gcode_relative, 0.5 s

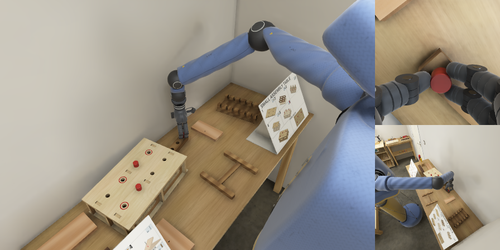R 874 -220 53, -5 2 -100, -85 52 5, 16, tips 0 -19 174, 15 20 177, -15 20 176. Base. Camera 45 472 1083, 56 -49 -67, -70 -72 -5

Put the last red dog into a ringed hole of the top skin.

G91 G1 X0.2 Y0.1 Z29.9 A0.0 B0.0 C0.0 S0.6
M100 (thumb) 0.0 1.5 0.1
M100 (index) 0.0 -1.4 0.2
M100 (middle) 0.0 -2.3 0.5
